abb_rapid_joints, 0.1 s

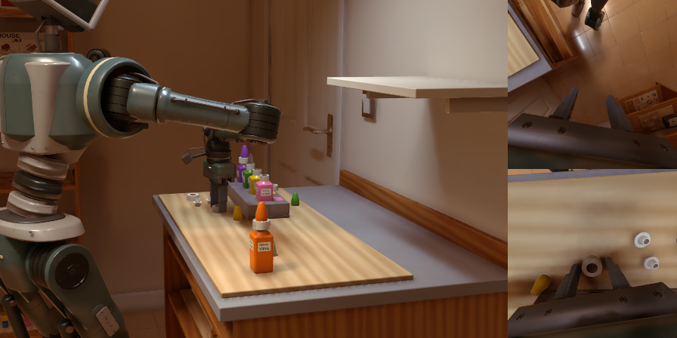R joints 75 53 -92 117 -105 81 -90, 387 -203 889, 0 1 -100, 42 91 1, 47. L joints 79 64 -61 122 -85 108 -106, 373 272 1066, 1 0 -100, -29 96 0, 52. Torso joints 424. Base. Camera -931 -1433 1320, 75 63 -18, 64 -77 0
T_ROB_R: MoveAbsJ [74.5,53.4,-91.6,117.2,-104.5,81.1,-90.4], vmax, fine, tool0;
T_ROB_R: g_MoveTo 46.9;
T_ROB_L: MoveAbsJ [78.7,64.1,-61.5,121.6,-84.9,107.8,-106.3], vmax, fine, tool0;
T_ROB_L: g_MoveTo 52.0;
Set_torso [424.0];
Set_base [0.0,0.0,0.0];

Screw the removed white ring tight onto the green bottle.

T_ROB_R: MoveAbsJ [74.3,53.4,-91.7,117.1,-104.8,80.9,-90.4], vmax, fine, tool0;
T_ROB_R: g_MoveTo 28.3;
